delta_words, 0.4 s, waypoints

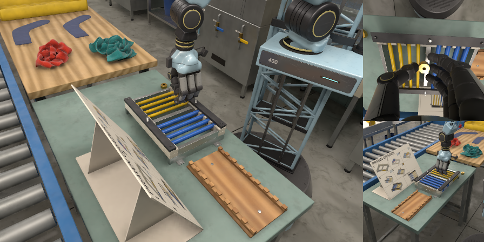R 28 531 806, 0 100 0, 57 0 -82, 24, tips 0 -23 176, 30 18 177, 0 24 179, -30 17 176. Base. Camera 1415, 3 63 77, 100 -5 0

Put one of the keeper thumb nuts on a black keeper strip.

R right 20 away 5 ccw 37 close 15t500507498i500499500m500490497r500499500 B501500500
